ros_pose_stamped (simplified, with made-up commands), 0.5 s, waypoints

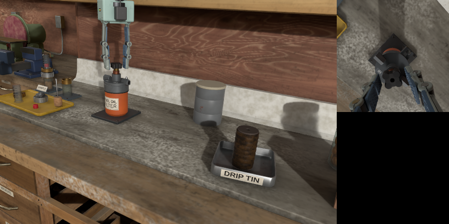R 559 348 181, 0 0 -100, 100 -10 0, 48. Base. Camera 197 -452 342, 55 76 -35, 82 -57 6
pose: {position: {x: 0.5590, y: 0.3482, z: 0.1806}, orientation: {x: 0.740, y: 0.672, z: 0.000, w: 0.001}}
gripper: {position: 0.0479}
base: {forward: 0.0000, left: 0.0000, turn_left: 0.000}

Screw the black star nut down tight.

pose: {position: {x: 0.5590, y: 0.3484, z: 0.1805}, orientation: {x: 0.740, y: 0.672, z: 0.000, w: 0.001}}
gripper: {position: 0.0000}
